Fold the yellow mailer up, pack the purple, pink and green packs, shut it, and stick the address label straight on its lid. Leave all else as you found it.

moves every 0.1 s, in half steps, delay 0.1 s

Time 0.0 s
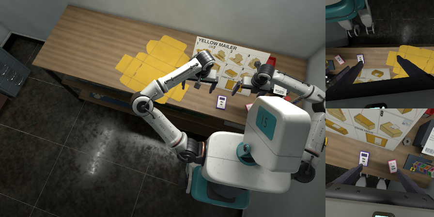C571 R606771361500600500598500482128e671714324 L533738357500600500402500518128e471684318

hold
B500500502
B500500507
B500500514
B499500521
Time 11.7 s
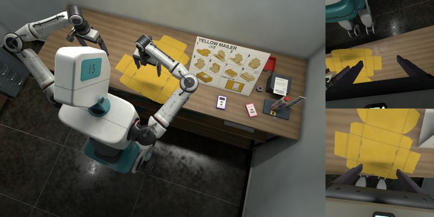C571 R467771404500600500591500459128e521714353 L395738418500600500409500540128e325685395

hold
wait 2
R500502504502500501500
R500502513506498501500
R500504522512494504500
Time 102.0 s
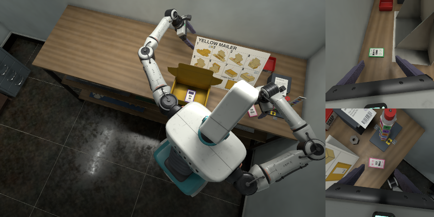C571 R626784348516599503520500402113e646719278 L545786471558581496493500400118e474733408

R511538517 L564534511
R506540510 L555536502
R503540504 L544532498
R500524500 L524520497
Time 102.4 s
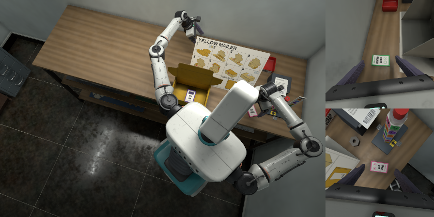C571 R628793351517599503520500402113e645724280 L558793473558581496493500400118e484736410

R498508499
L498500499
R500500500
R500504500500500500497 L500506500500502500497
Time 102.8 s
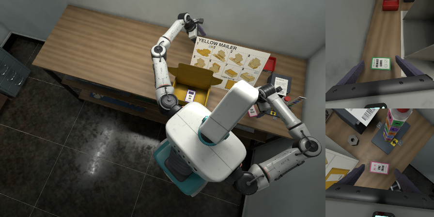C571 R628795351517599503520500402113e645724280 L560795473558581496493500400118e484736410

R500522500 L504528500
R500542500 L508552497500500500500
R500548500 L505556498e507514499
R501544498 L503542499500498500497
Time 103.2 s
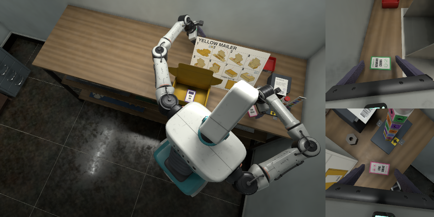C571 R628801351517599503520500402110e646728280 L561802472558581496493500400115e486739410

R498534499501500498497 L502520501
R498524499 L500508500
R500512500500500500497
hold
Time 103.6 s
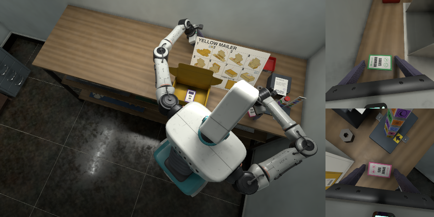C571 R628807351517598503520500402104e645731280 L561807473558581496494500400112e486740410

hold
R500500500502500501497 L500498500500500500497
hold
R500500500500500500497 L500500500
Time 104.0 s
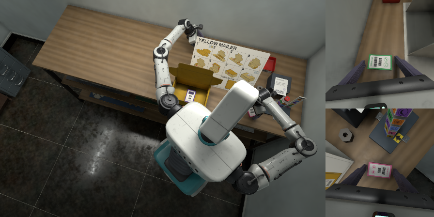C571 R628808351517598504520500402101e646731280 L561806473558581496494500400112e486740410

hold
R500500500500500500497 L500500500500500500497
hold
R500500500500500500497 L500500500500500500497
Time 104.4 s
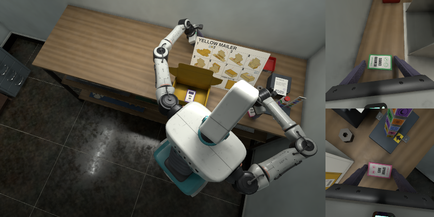C571 R628808351517598504520500402095e646731280 L561806473558581496494500400107e486740410

hold
R500500500500500500497 L500500500500500500497
hold
R500500500500500500497 L500500500500500500497
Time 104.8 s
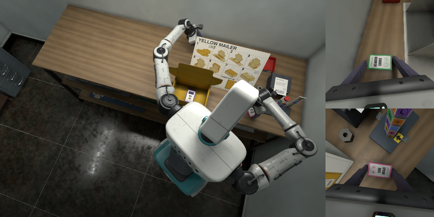C571 R628808351517598504520500402089e646731280 L561806473558581496494500400101e486740410

hold
R500500500500500500497 L500500500500500500497
hold
R500500500500500500497 L500500500500500500497
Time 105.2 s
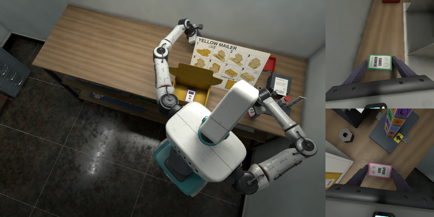C571 R628808351517598504520500402084e646731280 L561806473558581496494500400095e486740410

hold
R500500500500500500497 L500500500500500500497
hold
L500500500500500500497
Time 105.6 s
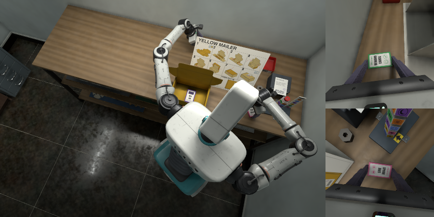C571 R628808351517598504520500402084e646731280 L561806473558581496494500400089e486740410

hold
R500500500500500500497 L500500500500500500497
hold
L500500500500500500497
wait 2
R497464496 L485458499
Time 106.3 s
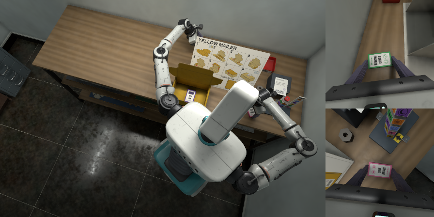C571 R628808351517598504520500402083e646731280 L561806473558581496494500400087e486740410

R496430491 L466416496
R488418480 L438412490
R482424468 L415436486
R478430459 L401452483
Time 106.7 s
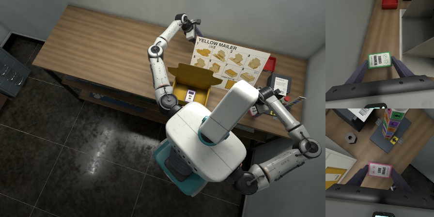C571 R626794348517598504520501402083e647723276 L551792471558581497494500400087e473733408

R473436452 L397458481
R472440450 L397462481
R473446452 L404466482
R482466470 L441480488
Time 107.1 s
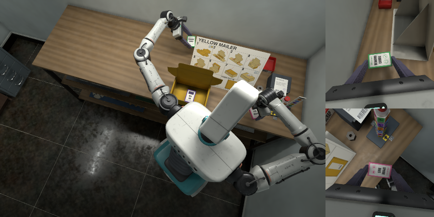C571 R621780338517598504521501402083e648716270 L529783467558581497494501400087e457731400

L482492495
L502500501
hold
hold
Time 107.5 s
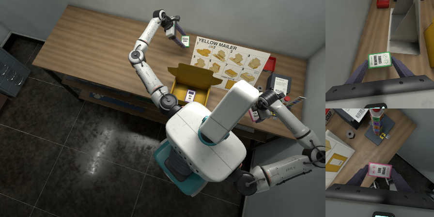C571 R619777335517598504520500402083e648715270 L524781466558581496494500400087e455731400

hold
B499500504
B495500515
B490500531
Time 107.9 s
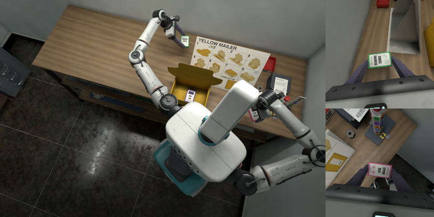C571 R618778337517599504522500402083e648715271 L521781466558581497495500400087e453731398

L494500499 B486499546
R497498501 B482499558
B480499565
L498498499 B479499569
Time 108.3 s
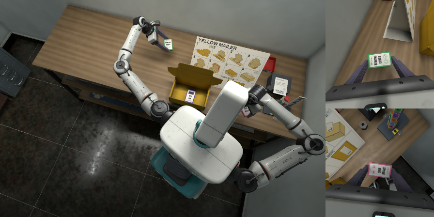C571 R602777345516599507538500407083e643715286 L485781457558581507512500401087e429731379

B479499568
R500500500 B481499563
B484499554
B487499542
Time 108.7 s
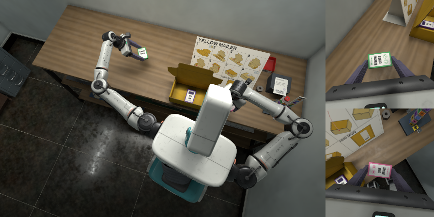C571 R582777352514598510555500416083e634715302 L446781439556581518531500405087e406731352

B492499527
R503500499 L504500502 B497500511
R504502500 L505500503
hold
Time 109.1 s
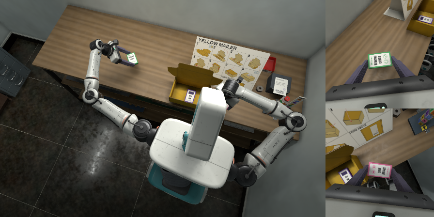C571 R578777353514598510559500419083e631715306 L437781434555581521535500406087e402731345

L500500500
hold
hold
hold
R461498518500492500500 L518500487
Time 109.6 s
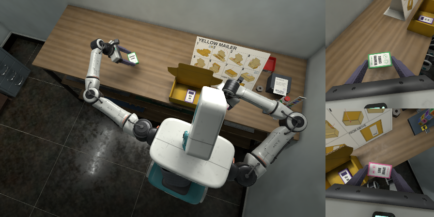C571 R578777353514598510559500419083e631715306 L437781434555581521535500406087e402731345

R423498537500482500500 L534500473500498500500
R406496544500472500500 L540500466
R408496543500466500500 L542500467500496500500
R408496543502462501500 L542498467497490501500
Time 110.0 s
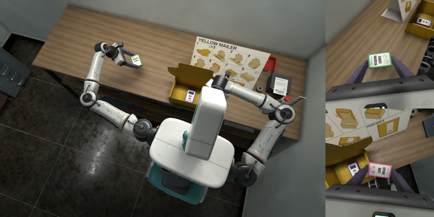C571 R560777362512599512573499432083e617715317 L446781428554581522537501407087e398730339

R407498545502462501500 L540498466496486503500
R408504543502462501500 L540500466496484503500
R414514541502462501500 L541500465497482501500
R426538538502464501500 L537498463497482501500
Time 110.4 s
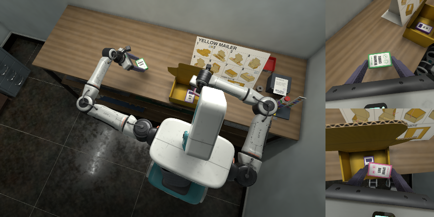C571 R540778371508599515590500455083e600716325 L454781420549583527548499413087e395730332

R445564532500468500500 L534496461496482503500
R470586523502480501500 L532496460496482503500
R491594513 L532498460496482503500
R500576504 L535494462496480503500
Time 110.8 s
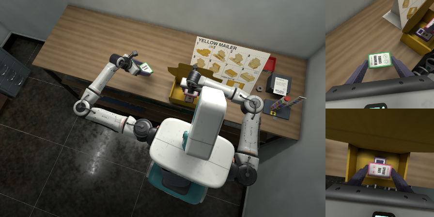C571 R532795376505599516595500470083e594725328 L462780412543585531560499420087e393729327

R502550501500500500500 L538492466497480501500
R500530500 L538492466497482501500
R500520500500500500513 L538492466497482501500
R500512500 L542490470497482501500
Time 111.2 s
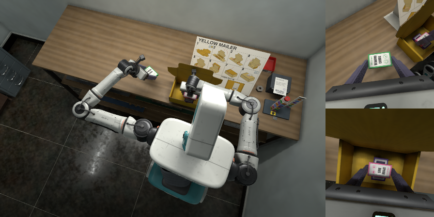C571 R532803376506599516595500470083e593729329 L470779404537586536571499430087e393728326

L541490476497484501500
L526492489497490501500
hold
hold
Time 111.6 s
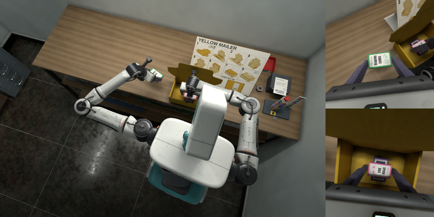C571 R532803376505599516595500470096e593729329 L476777401533586538577499436087e394729330

hold
hold
hold
R498462490 L519496489500492500500
R498424483500504504500 L540492480499484502500
